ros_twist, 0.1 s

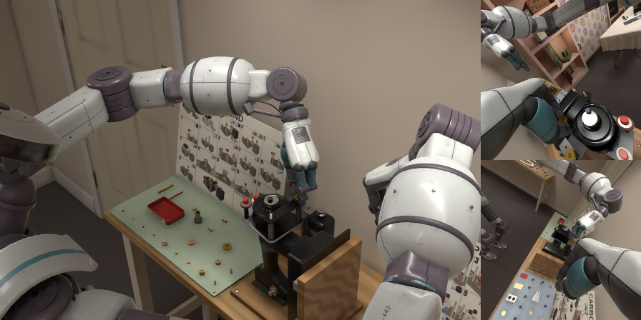R 675 -410 1179, -2 -17 -99, 11 98 -17, 0, tips 21 49 152, 25 66 155, 9 55 85. L 719 -132 1088, -3 -7 -100, 40 91 -7, 7, tips 26 -39 153, 24 -77 155, 9 -56 79. Base. Camera -111 -908 1948, 53 63 -56, 75 -67 -4

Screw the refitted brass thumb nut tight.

right_twist: {linear: {x: 0.000, y: 0.000, z: 0.000}, angular: {x: 0.00, y: 0.00, z: 0.00}}
right_gripper: {position: 0.000}
right_thumb: {thumb_x: 0.000, thumb_y: 0.000, thumb_z: 0.000}
right_index: {index_x: 0.000, index_y: 0.000, index_z: 0.000}
right_middle: {middle_x: 0.000, middle_y: 0.000, middle_z: 0.000}
left_twist: {linear: {x: 0.000, y: 0.000, z: 0.000}, angular: {x: 0.00, y: 0.00, z: 0.00}}
left_gripper: {position: 0.009}
left_thumb: {thumb_x: 0.000, thumb_y: 0.000, thumb_z: 0.000}
left_index: {index_x: -0.003, index_y: -0.014, index_z: 0.004}
left_middle: {middle_x: 0.000, middle_y: 0.000, middle_z: 0.000}
cmd_vel: {linear: {x: 0.000, y: 0.000}, angular: {z: 0.00}}
